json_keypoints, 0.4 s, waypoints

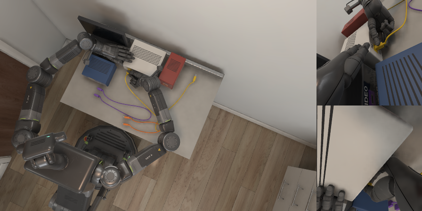R 587 -57 43, 21 95 -22, -10 -20 -97, 6, tips 14 37 123, 24 57 126, 7 58 125, -10 43 56, -22 42 50. L 630 46 43, 7 -15 -99, -21 97 -16, 31, tips 56 -104 75, 27 -144 96, 4 -155 100, -18 -145 97, -40 -123 85. Base. Camera 291 -361 1363, 14 6 -99, 39 -92 0
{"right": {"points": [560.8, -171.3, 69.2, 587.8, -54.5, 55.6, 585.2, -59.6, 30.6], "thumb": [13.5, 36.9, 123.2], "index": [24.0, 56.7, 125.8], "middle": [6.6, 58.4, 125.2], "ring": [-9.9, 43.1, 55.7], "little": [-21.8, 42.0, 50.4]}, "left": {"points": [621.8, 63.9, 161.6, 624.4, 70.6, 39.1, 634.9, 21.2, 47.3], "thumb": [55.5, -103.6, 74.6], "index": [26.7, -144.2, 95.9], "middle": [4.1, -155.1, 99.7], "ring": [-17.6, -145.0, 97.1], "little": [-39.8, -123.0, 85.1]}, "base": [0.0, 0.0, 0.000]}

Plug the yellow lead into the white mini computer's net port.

{"right": {"points": [561.5, -171.1, 68.0, 588.3, -54.8, 51.6, 586.3, -58.8, 32.1], "thumb": [17.5, 71.8, 105.2], "index": [20.0, 37.7, 117.8], "middle": [4.6, 40.4, 116.2], "ring": [-10.0, 43.3, 55.5], "little": [-21.4, 42.0, 50.4]}, "left": {"points": [628.1, 57.9, 141.9, 625.8, 69.6, 21.1, 634.5, 34.7, 22.9], "thumb": [55.4, -103.3, 75.0], "index": [25.7, -138.9, 101.9], "middle": [-3.9, -124.1, 123.7], "ring": [-18.2, -142.7, 99.8]}}
